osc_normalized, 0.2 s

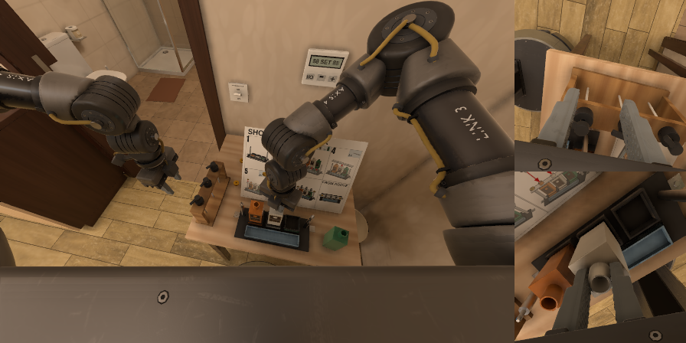R 347 -65 958, 0 -1 -100, -54 -84 1, 21. L 400 265 1011, 1 -1 -100, 98 -20 1, 43. Base. Head 0 56. Camera 121 0 1498, 56 0 -83, 0 -100 0

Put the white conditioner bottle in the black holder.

[-0.001, 0.001, -0.052, 0.000, 0.000, 0.000, 0.99, 0.000, 0.000, 0.000, 0.000, 0.000, 0.000, 0.22, 0.000, 0.000, 0.000, 0.000, 0.000]
